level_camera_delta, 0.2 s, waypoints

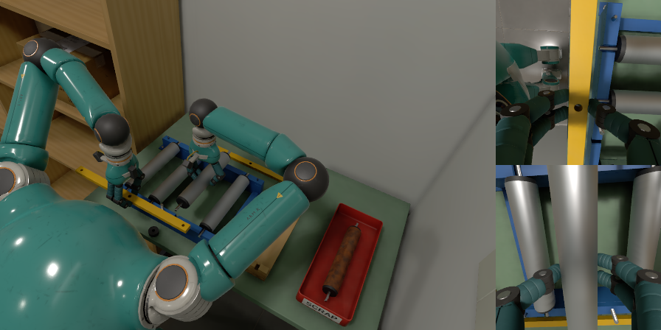R -60 743 665, 1 100 0, -87 0 49, 35, tips 0 -26 145, 12 26 146, -12 27 146. L -255 739 580, 0 100 1, 48 -1 88, 16, tips 0 17 144, 12 -16 146, -12 -16 146. Base. Camera 861, 6 71 70, 100 -9 0

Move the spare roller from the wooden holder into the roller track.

R488516507501501499485t500522492i500481494m500480494 L501499499500499500485t500476488i500520491m500522489 B500500500
